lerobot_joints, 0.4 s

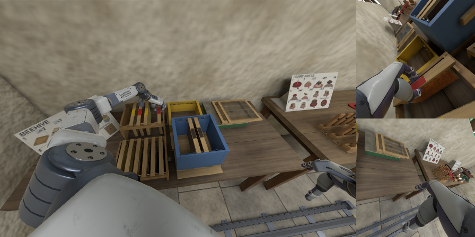R joints 27 43 -20 131 36 -101 41, 480 -240 304, 0 0 -100, 100 0 0, 96, tips 15 -12 123, 24 106 124, 7 107 125, -10 40 66, -22 39 60. L joints 41 67 -49 62 110 -54 -74, 562 538 158, 11 10 -99, -68 73 0, 19, tips 15 -30 124, 24 -64 125, 6 -64 125, -10 -40 62, -21 -40 56. Torso joints 789. Base. Head 36 46. Camera 116 47 742, 57 40 -72, 58 -81 0
{"right_j1.pos": 27.4, "right_j2.pos": 43.1, "right_j3.pos": -19.8, "right_j4.pos": 131.4, "right_j5.pos": 36.0, "right_j6.pos": -100.6, "right_j7.pos": 40.7, "right_grip.pos": 100, "right_thumb_x.pos": 15.1, "right_thumb_y.pos": -12.0, "right_thumb_z.pos": 122.8, "right_index_x.pos": 24.1, "right_index_y.pos": 105.7, "right_index_z.pos": 124.3, "right_middle_x.pos": 6.7, "right_middle_y.pos": 106.6, "right_middle_z.pos": 125.2, "right_ring_x.pos": -10.2, "right_ring_y.pos": 40.1, "right_ring_z.pos": 65.6, "right_little_x.pos": -21.7, "right_little_y.pos": 38.7, "right_little_z.pos": 59.8, "left_j1.pos": 41.0, "left_j2.pos": 66.8, "left_j3.pos": -48.6, "left_j4.pos": 62.2, "left_j5.pos": 109.6, "left_j6.pos": -54.1, "left_j7.pos": -73.9, "left_grip.pos": 19, "left_thumb_x.pos": 14.8, "left_thumb_y.pos": -30.1, "left_thumb_z.pos": 124.2, "left_index_x.pos": 23.5, "left_index_y.pos": -63.7, "left_index_z.pos": 125.2, "left_middle_x.pos": 5.8, "left_middle_y.pos": -63.7, "left_middle_z.pos": 125.1, "left_ring_x.pos": -9.5, "left_ring_y.pos": -40.2, "left_ring_z.pos": 61.6, "left_little_x.pos": -21.2, "left_little_y.pos": -39.7, "left_little_z.pos": 56.2, "t1.pos": 789.5, "forward.pos": 0.0, "left.pos": 0.0, "turn_left.pos": 0.0, "pan.pos": 35.5, "tilt.pos": 45.9}

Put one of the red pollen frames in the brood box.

{"right_j1.pos": 27.3, "right_j2.pos": 43.2, "right_j3.pos": -19.8, "right_j4.pos": 131.5, "right_j5.pos": 36.0, "right_j6.pos": -100.5, "right_j7.pos": 40.7, "right_grip.pos": 100, "right_thumb_x.pos": 15.2, "right_thumb_y.pos": -11.4, "right_thumb_z.pos": 123.1, "right_index_x.pos": 24.1, "right_index_y.pos": 106.0, "right_index_z.pos": 124.2, "right_middle_x.pos": 6.6, "right_middle_y.pos": 106.8, "right_middle_z.pos": 125.1, "right_ring_x.pos": -10.2, "right_ring_y.pos": 40.2, "right_ring_z.pos": 65.8, "right_little_x.pos": -21.4, "right_little_y.pos": 38.7, "right_little_z.pos": 59.8, "left_j1.pos": 45.8, "left_j2.pos": 71.7, "left_j3.pos": -46.8, "left_j4.pos": 68.8, "left_j5.pos": 107.0, "left_j6.pos": -59.9, "left_j7.pos": -66.3, "left_grip.pos": 4, "left_thumb_x.pos": 17.7, "left_thumb_y.pos": -53.9, "left_thumb_z.pos": 115.8, "left_index_x.pos": 21.5, "left_index_y.pos": -51.7, "left_index_z.pos": 121.2, "left_middle_x.pos": 5.6, "left_middle_y.pos": -52.2, "left_middle_z.pos": 120.4, "left_ring_x.pos": -9.5, "left_ring_y.pos": -40.2, "left_ring_z.pos": 58.3, "left_little_x.pos": -20.5, "left_little_y.pos": -40.3, "left_little_z.pos": 53.8, "t1.pos": 789.6, "forward.pos": 0.0, "left.pos": 0.0, "turn_left.pos": 0.0, "pan.pos": 35.4, "tilt.pos": 45.9}
